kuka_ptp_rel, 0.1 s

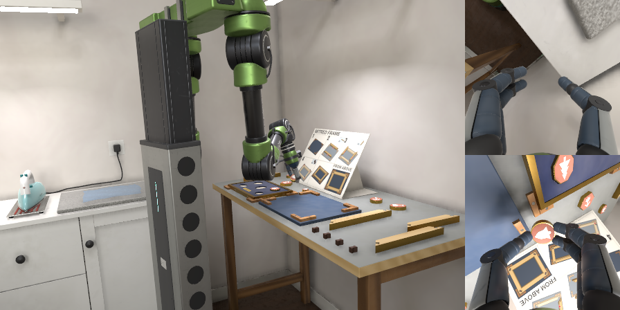R joints -35 1 111 -21 -113 -32, 468 9 932, 46 31 -83, 30 83 47, 30, tips 0 -24 145, 12 25 146, -12 22 146. L joints 71 8 105 -31 -87 -132, 180 676 943, 0 0 -100, -56 83 0, 50, tips 0 34 145, 12 -33 147, -12 -33 147. Torso joints 692. Base. Camera -621 -1159 1292, 54 83 -15, 83 -56 -6

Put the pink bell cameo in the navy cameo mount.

R: PTP_REL {A1 -2.28, A2 0.63, A3 -0.84, A4 -2.86, A5 0.17, A6 -5.06}
R: GRIP(15.5)
L: GRIP(50.4)
